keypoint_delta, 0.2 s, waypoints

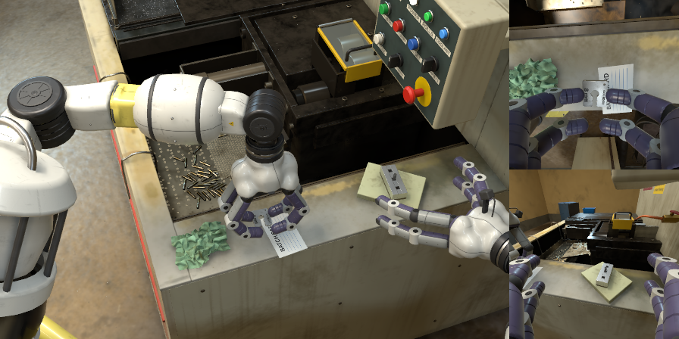R 400 1149 945, -50 26 83, 86 1 51, 202, tips 29 -117 234, 29 117 235, -29 117 234, -29 -117 234. L 24 1244 915, 0 99 -12, 97 3 26, 35, tips 29 31 211, 29 -29 211, -29 -22 208, -29 23 208. Camera 2101, 0 75 66, 100 0 0

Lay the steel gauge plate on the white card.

R500500500500501501500501500m500501500r500499500 L540508491491499500520502508t500496499i500507497m500500500r500500500
